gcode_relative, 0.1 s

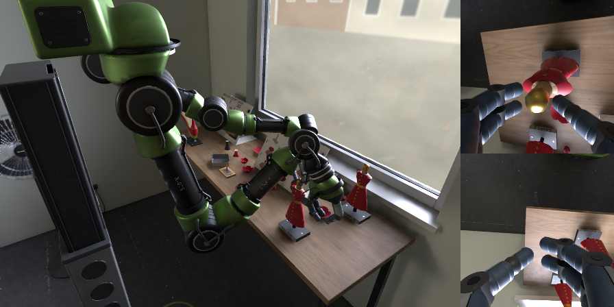R 477 -382 1188, 17 3 -98, -18 98 0, 7, tips 0 -13 145, 12 11 146, -12 11 147. L 669 -99 1078, -5 -30 -95, 15 94 -30, 33, tips 0 26 145, 12 -25 147, -12 -24 147. Base. Camera -54 -763 1737, 45 75 -49, 85 -52 -2

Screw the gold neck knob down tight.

T1 G91 G1 X0.0 Y0.0 Z0.0 A0.0 B0.0 C0.0 S7.4
T2 G91 G1 X-1.0 Y-0.1 Z0.9 A0.2 B-0.1 C11.8 S32.6
